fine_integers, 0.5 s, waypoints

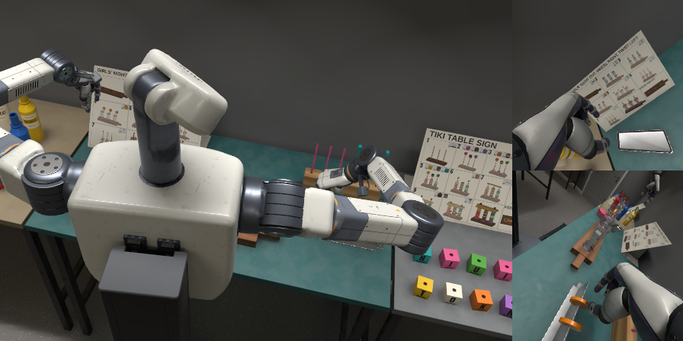R 461 -385 150, 0 1 -100, 14 99 1, 10, tips 16 29 124, 15 65 125, 7 43 74, -10 40 66, -22 39 60. L 622 361 314, 0 0 -100, -99 17 0, 27, tips 15 -18 124, 15 -76 126, 7 -44 74, -10 -40 66, -21 -39 59. Base. Camera -561 -174 1281, 71 1 -71, 8 -99 7
46140,-38541,14989,2268,31294,103,971,1553,2925,12428,1535,6481,12495,662,4312,7366,-987,4004,6606,-2150,3879,5973,62192,36098,31357,20280,-23968,38,2723,1514,-1763,12397,1505,-7582,12554,667,-4390,7412,-988,-4026,6615,-2149,-3924,5921,0,0,0

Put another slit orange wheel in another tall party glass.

46018,-38729,9790,2015,31363,-61,1006,1585,2914,12430,1522,6451,12487,657,4322,7386,-992,4021,6527,-2130,3874,5977,62188,36137,31346,20276,-23966,43,2685,1523,-1734,12395,1510,-7640,12555,667,-4382,7339,-993,-4028,6630,-2128,-3925,5924,0,0,0
